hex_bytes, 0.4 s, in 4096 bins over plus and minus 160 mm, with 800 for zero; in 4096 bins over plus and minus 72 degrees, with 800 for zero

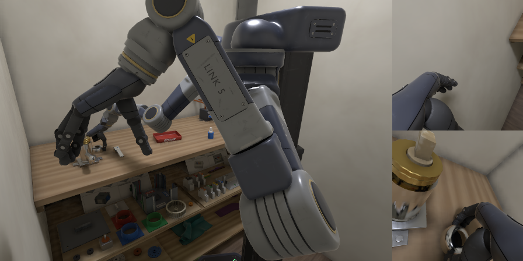R -497 462 1020, 1 100 0, -100 1 -3, 51, tips 15 12 124, 25 77 126, 7 79 126, -10 43 56, -22 42 51. L -140 153 333, 0 100 0, 99 0 12, 96, tips 15 12 123, 21 -106 124, 4 -106 125, -13 -107 122, -28 -104 102. Base. Camera 480, 0 33 94, 100 -1 0

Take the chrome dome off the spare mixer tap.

8CA7F75C58018018B14527FB7927FF7F08767FF80387A8008027F481E8087D98428068007FE800800800000800800800800800800800800800800800800800800800800800800
